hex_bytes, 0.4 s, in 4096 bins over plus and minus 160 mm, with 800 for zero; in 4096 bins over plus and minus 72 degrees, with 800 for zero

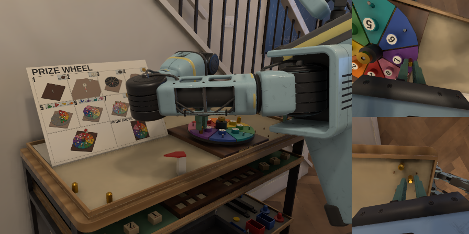R 475 373 1162, 0 100 0, 82 0 -58, 21. L 93 326 941, 0 100 0, -77 0 -64, 12. Base. Camera 408, 1 30 95, 100 -2 0

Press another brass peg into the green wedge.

800800800800800800FFF8007FE8097FF8007F9FF8800800800
